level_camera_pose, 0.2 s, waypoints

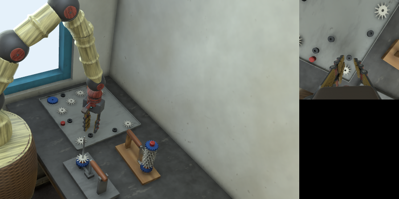R -77 1234 1282, -1 100 -1, 93 0 -36, 34. Base. Camera 1295, 11 62 78, 99 -17 0
R481809571499600499593500464034 B500500500

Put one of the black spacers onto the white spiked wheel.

R481808570
